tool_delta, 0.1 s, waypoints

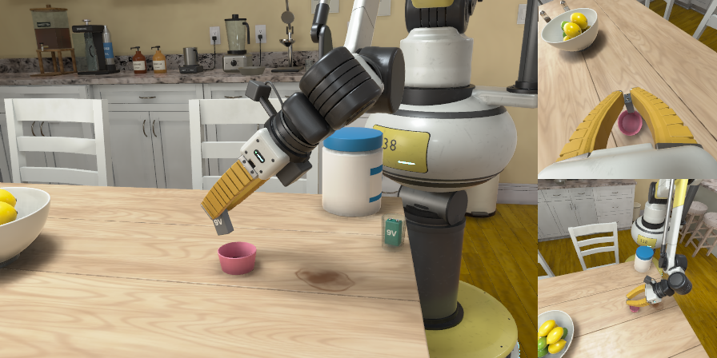R -84 240 651, -63 68 38, 52 0 86, 12. Camera 327, -1 29 96, 100 3 0

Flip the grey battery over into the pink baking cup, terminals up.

R480494476501532500490
